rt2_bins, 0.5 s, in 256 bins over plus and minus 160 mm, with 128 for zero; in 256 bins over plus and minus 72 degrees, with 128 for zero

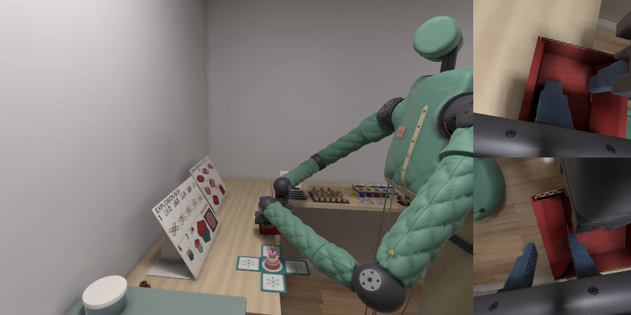R 598 -181 874, 0 0 -100, 100 5 0, 42. L 675 -156 868, 4 -59 -80, -100 -5 -1, 0. Base. Camera 697 942 1457, 11 -97 -20, -99 -12 0

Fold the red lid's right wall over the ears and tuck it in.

0 128 128 127 127 128 128 237 128 128 128 128 128 128 254 128 128 128
